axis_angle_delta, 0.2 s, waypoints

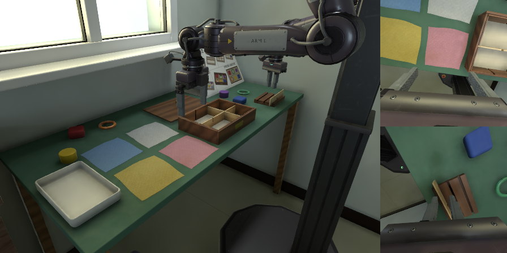R 257 -385 106, 0 0 -100, 93 -36 0, 24. L 309 219 180, 0 0 -100, 0 -100 0, 110. Base. Camera -126 826 482, 53 -72 -45, -81 -59 0

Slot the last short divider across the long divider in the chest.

right position: -1.4 -6.5 -0.2; rotation: 0.00 -0.01 1.00 15.4
left position: 0.0 0.1 0.0; rotation: -0.74 -0.67 0.04 0.1
base: 0.0 0.0 0.0
